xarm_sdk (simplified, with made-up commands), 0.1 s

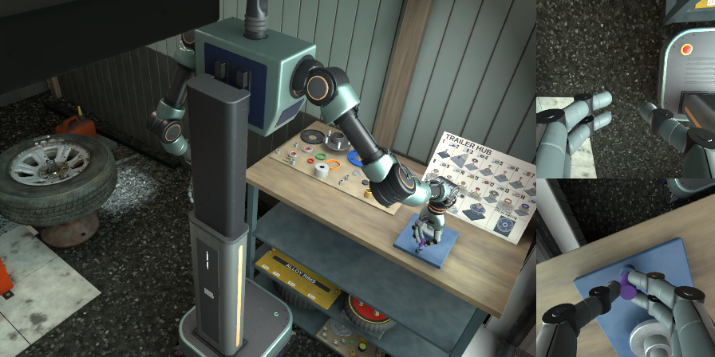R 323 -580 925, 0 0 -100, 30 95 0, 7, tips 0 -13 145, 12 11 146, -12 12 146. L 105 331 718, -2 12 -99, -8 -99 -12, 30, tips 0 24 145, 12 -23 147, -12 -23 147. Base. Camera -914 -762 2028, 64 45 -62, 61 -79 6
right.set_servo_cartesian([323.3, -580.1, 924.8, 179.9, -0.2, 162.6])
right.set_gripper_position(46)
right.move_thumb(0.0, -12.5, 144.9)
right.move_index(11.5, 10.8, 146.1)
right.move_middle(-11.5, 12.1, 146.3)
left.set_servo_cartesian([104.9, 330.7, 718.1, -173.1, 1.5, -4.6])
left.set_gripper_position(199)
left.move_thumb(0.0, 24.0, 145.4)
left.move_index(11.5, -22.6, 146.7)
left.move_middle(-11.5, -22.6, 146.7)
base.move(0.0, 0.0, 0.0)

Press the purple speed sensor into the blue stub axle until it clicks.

right.set_servo_cartesian([324.2, -579.0, 924.7, 179.9, -0.2, 162.6])
right.set_gripper_position(0)
right.move_thumb(0.0, 0.7, 139.0)
right.move_index(11.5, 0.3, 141.5)
right.move_middle(-11.5, 0.3, 141.5)
left.set_servo_cartesian([104.8, 330.6, 718.2, -173.1, 1.5, -4.6])
left.set_gripper_position(200)
left.move_thumb(0.0, 24.3, 145.5)
left.move_index(11.5, -23.0, 146.8)
left.move_middle(-11.5, -23.0, 146.8)
